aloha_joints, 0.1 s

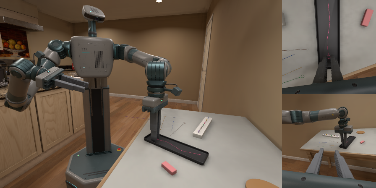R joints 33 25 -22 112 -94 68 -15, 598 -22 193, 20 94 -29, 92 -28 -29, 36. L joints 75 25 -74 56 -108 89 72, 778 254 16, 2 1 -100, 68 -73 0, 11. Torso joints 729. Camera 1265 58 304, -94 26 -22, 26 97 2
[1.308, 0.430, -1.296, 0.977, -1.880, 1.559, 1.265, 0.09, 0.585, 0.444, -0.376, 1.959, -1.634, 1.185, -0.268, 0.28, 0.729]

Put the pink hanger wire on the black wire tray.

[1.308, 0.428, -1.296, 0.972, -1.880, 1.559, 1.262, 0.16, 0.585, 0.444, -0.376, 1.959, -1.634, 1.185, -0.267, 0.28, 0.729]
